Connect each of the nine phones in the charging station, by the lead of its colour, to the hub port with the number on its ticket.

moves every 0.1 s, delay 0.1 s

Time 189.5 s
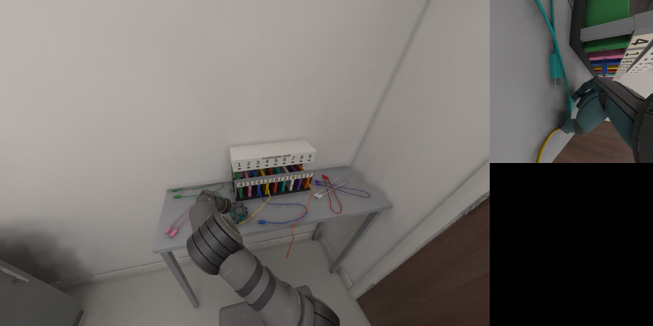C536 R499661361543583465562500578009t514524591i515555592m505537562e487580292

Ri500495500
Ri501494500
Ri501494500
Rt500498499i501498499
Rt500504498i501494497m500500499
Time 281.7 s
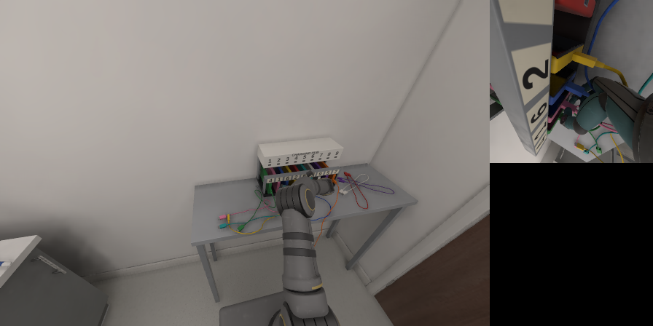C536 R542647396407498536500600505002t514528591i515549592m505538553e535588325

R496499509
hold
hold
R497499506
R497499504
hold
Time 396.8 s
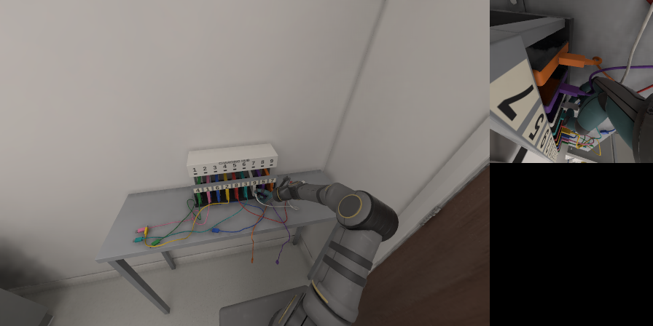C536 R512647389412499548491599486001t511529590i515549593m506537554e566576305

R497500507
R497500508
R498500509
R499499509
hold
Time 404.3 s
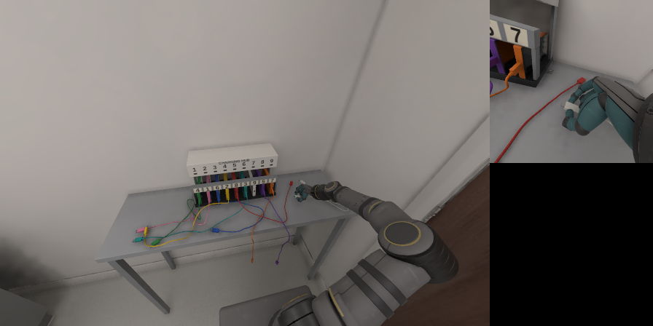C536 R564654388452587504509500600002t511528591i516548593m506537553e583580289

hold
hold
R499504501t502506498i500494497
R499508501500500501500t502505498i500495497
R499513502m500500501
R499513502t503505498
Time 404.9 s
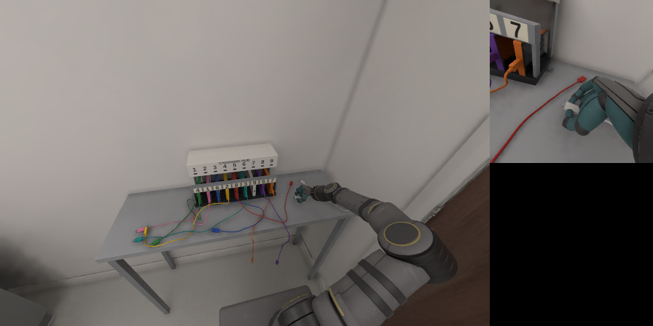C536 R564656388451587504509500600002t511528591i515548593m506537553e584582290

R498513502m500500502
R497510502500501500500
R497509501
R497507501m500500501
hold
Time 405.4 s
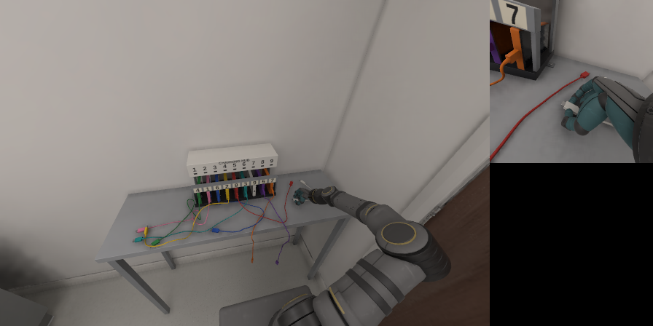C536 R563661389451587504509500600002t512527591i515548593m506537555e584584291

Rm500500501
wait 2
Rt501502499i501497499
Rt499500500i500499500
R500500500t500499500i500501500
R500500500500499499500t500498500i500502500
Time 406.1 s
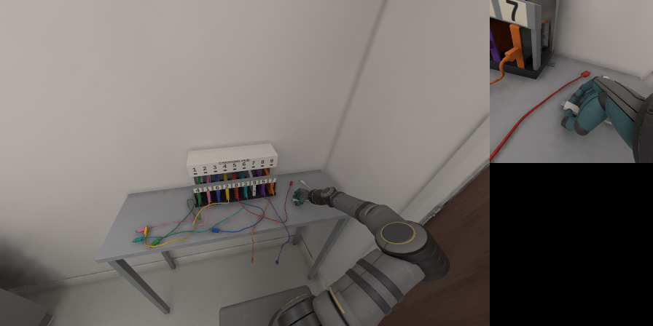C536 R563661389451587505509500600003t512527591i515549593m506537556e584584292

Rt500497500i500502499
Rt500497500i500503499
R500498500t501493500i499507499m500499502
R500496500t501493500i499506499m500499504
Rt501496500m500500505
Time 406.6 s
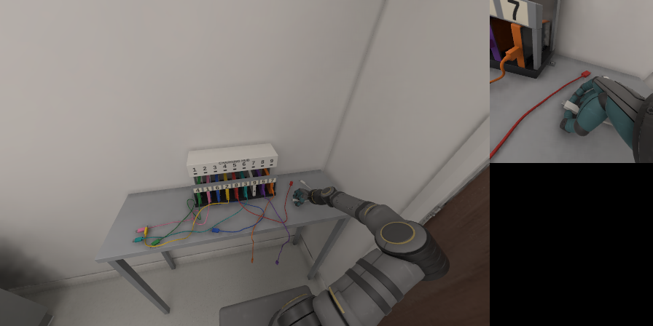C536 R563661389452588504509500600011t513522590i515554592m506537556e584584292

Rt501501500m500500504
Rt501503500m500500503
Rt501503500
Ri500499500
hold
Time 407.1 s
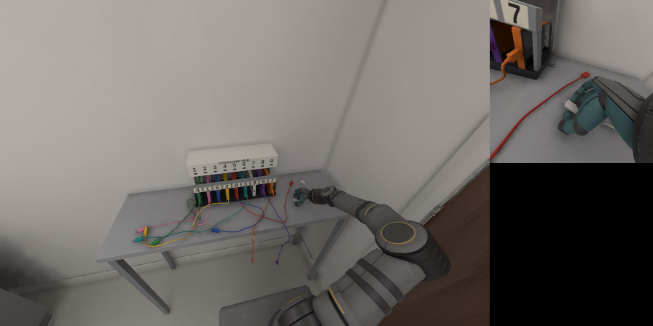C536 R563660389452588504509500600012t514522590i514557592m506536562e584584291

hold
hold
R500500501500501500500
R501500501500503501500
R503500501500506502500
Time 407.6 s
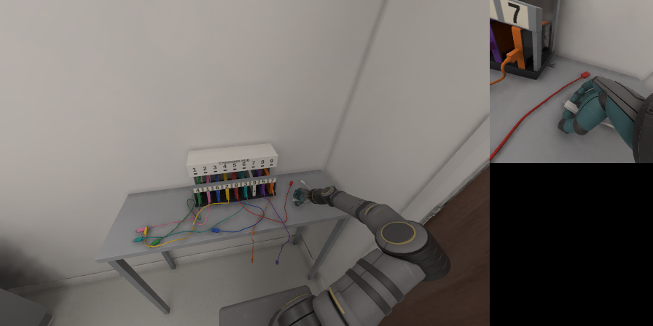C536 R563661389452588504509500600011t514522590i514556592m506536562e584584291

R504501501500509503500
R505501502501511504500
R504502502501510503500
R504503502501508503500
R502504501
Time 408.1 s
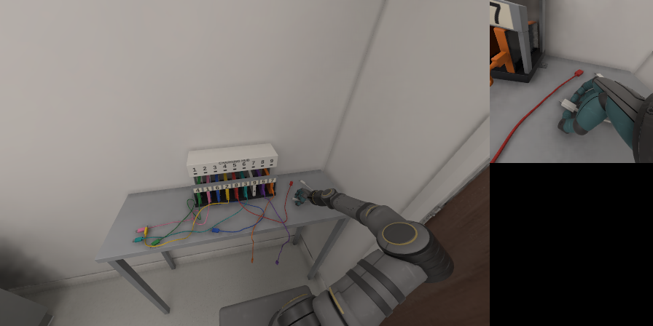C536 R565661390449585512522500597011t514522590i514556592m506536562e584583290

R500505501
hold
hold
Rt500502500i500498500
Rt500504500i500495500
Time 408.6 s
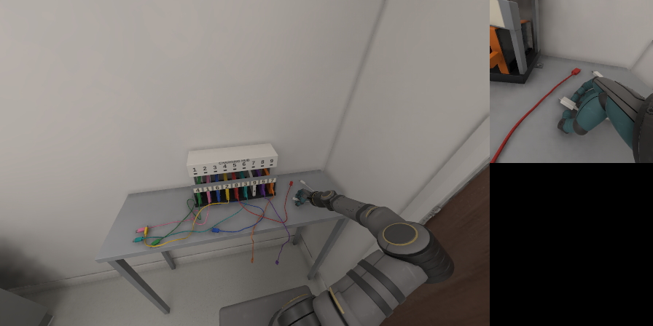C536 R565662390448584514525500597011t515522590i514556591m506536562e584584291

hold
Rt500504500i501496500
Ri500496500
Ri500496500
Rt499502500i500498500
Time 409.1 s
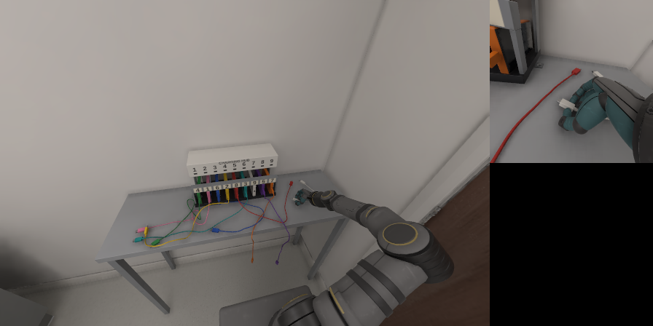C536 R565662390448585514525500597004t515526590i515551591m506536562e584584291

Rt499501499i500498499
Rt500506497i501494497m500500498
Rt500509495i502491495m500500497
R500501500
R500497500t501510496i502491496m500500497
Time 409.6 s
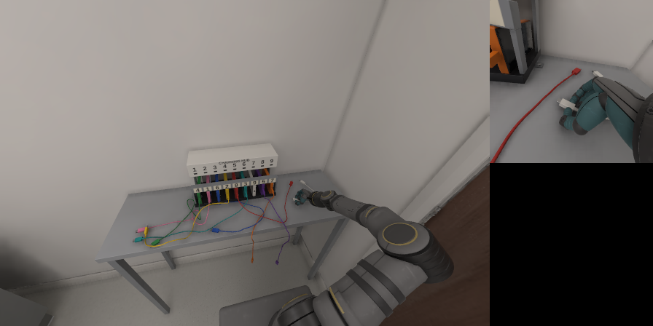C536 R565662390448585514525500597002t515527589i516549590m506536560e584584291

R501492500m500500497
R501485500t500508497i500492497
R503481500t500505498i499495498m500500497
R504479500t500504498i500496498
R504481499m500500498
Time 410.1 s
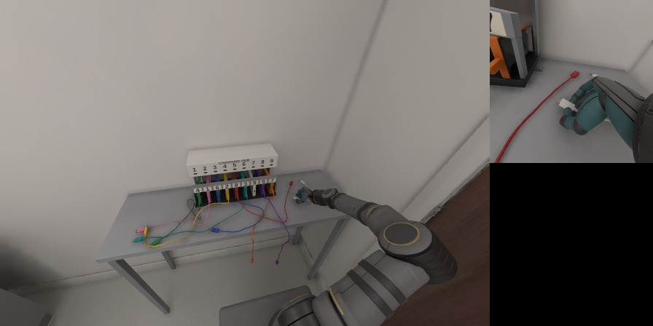C536 R566657390448585513525500597002t515527590i515548591m506537556e583580289

R503487500m500500498
Rm500501498
hold
R499500500
hold
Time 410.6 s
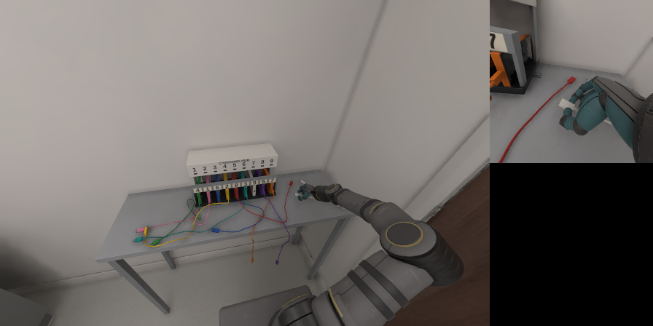C536 R567653390448585513525500597003t515527590i516548591m506537553e582579288

hold
R498498500498502502500t500506498
R495495499495503504500t501507497i501494497e496495502
R491490498490505508500
R487487497486507512500t501508497i501493497
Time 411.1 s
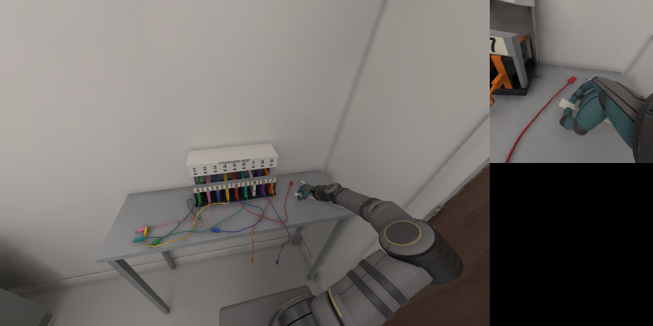C536 R565652389445583511528506596003t515527590i516548591m506537553e581577289

R484484496482509515500
R480483496480510517500
R479483495479511517500
R479484495479511518500
R479485494479512518500
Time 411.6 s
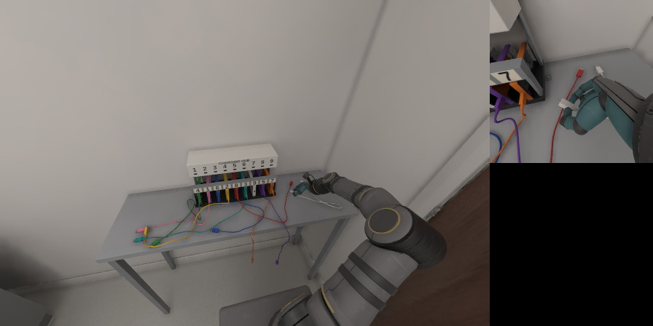C536 R557644386427568498536541584003t515527590i516548591m506537553e573572293

R479487494478512519500
R478487494478512519500
R478488494478512519500
R478488494479512519500
R477488494479512519500
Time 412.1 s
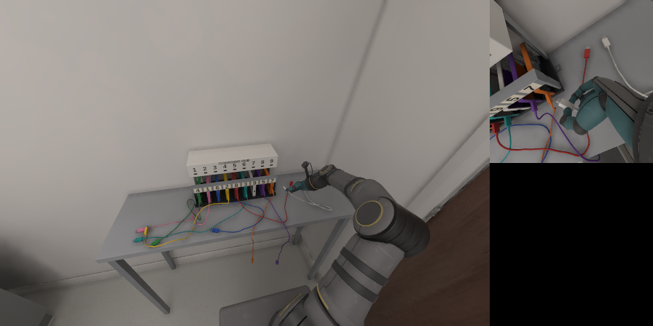C536 R546638384410543495532575558003t515527590i516548591m506537553e569571296

R476490494480512519500
R474492495480512518500
R471495495481513518500
R469496496481513518500
R468498496481513518500
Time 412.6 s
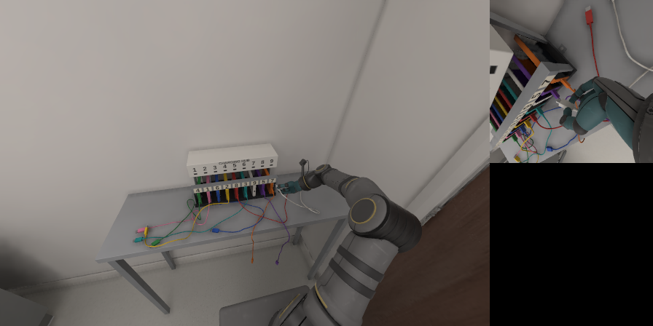C536 R534634381401516505516595527003t515527590i516548591m506537553e568571298

R467499497481513518500e502503502
R467501497482512517500
R467503497484511516500
R469509497488509512500
R471516497491506508500
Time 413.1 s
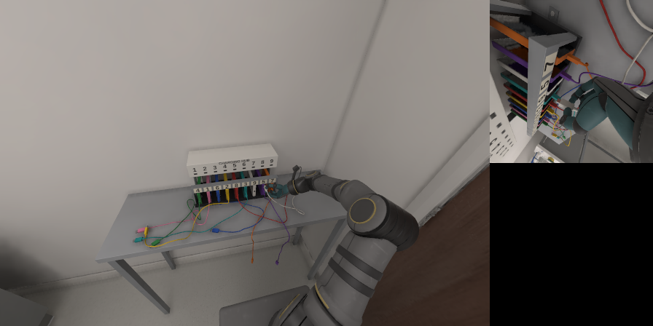C536 R520634381403494522494600500003t515527590i516548591m506537553e568572299

R478522497495503504500
R484526496498501502500
R493526495t502508496
R497524494
R500518495
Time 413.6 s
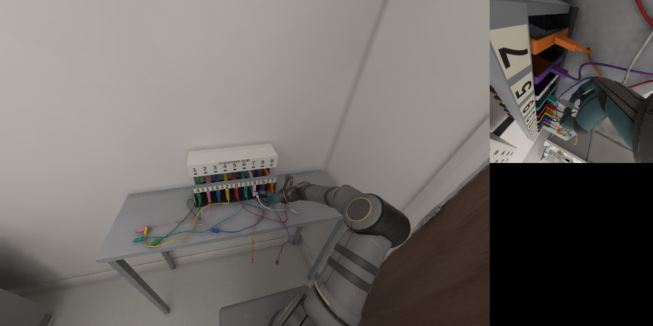C536 R513644379403491525490599496003t516527590i516548591m506537553e570576302

R501513496
hold
hold
hold
hold
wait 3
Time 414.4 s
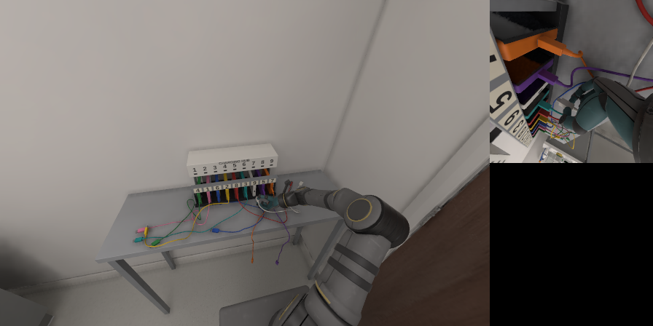C536 R514647378403491525490599496003t516527590i516548591m506537553e570577303

R499500503500500498500
R499500506501500496500
R498500508502500494500
R498499509502500493500
R498499510502499492500
R498499511502499492500
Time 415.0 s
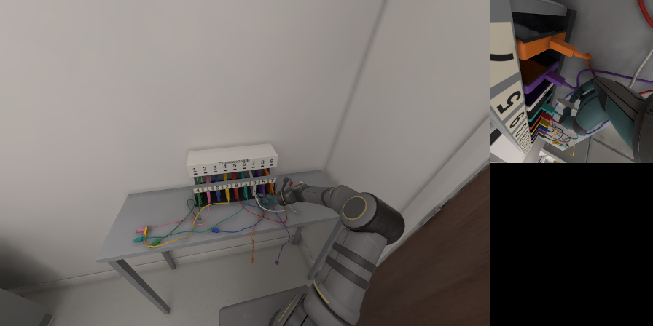C536 R513648381403499524499600499003t516527590i516548591m506537553e567576304

R498500510502499492500
R498499510502500492500
R498499509502500493500
R499499508501500494500
R499499505501500496500t499508496i501492496
